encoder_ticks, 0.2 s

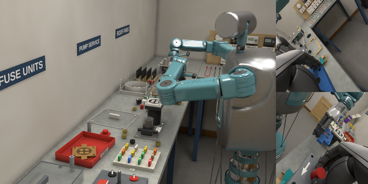R joints 103 76 -90 96 126 -79 -72, 446 -350 154, -1 0 -100, 1 100 0, 19, tips 15 30 124, 24 64 125, 6 64 125. L joints 85 3 -77 103 69 -68 6, 375 -152 134, 7 -1 -100, 0 100 -1, 96, tips 15 9 124, 21 -101 125, 4 -101 125. Torso joints 238. Base. Camera 184 1537 699, 23 -92 -32, -97 -26 4
3218,2908,1024,3140,3480,1147,1234,19,15,30,124,24,64,125,6,64,125,3021,2078,1172,3218,2838,1272,2118,96,15,9,124,21,-101,125,4,-101,125,238,0,0,2048

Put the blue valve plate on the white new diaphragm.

3218,2908,1024,3140,3480,1147,1234,4,16,45,120,22,55,122,6,57,123,2999,2082,1156,3217,2816,1291,2110,80,18,-27,127,20,-77,128,4,-90,126,238,0,0,2048
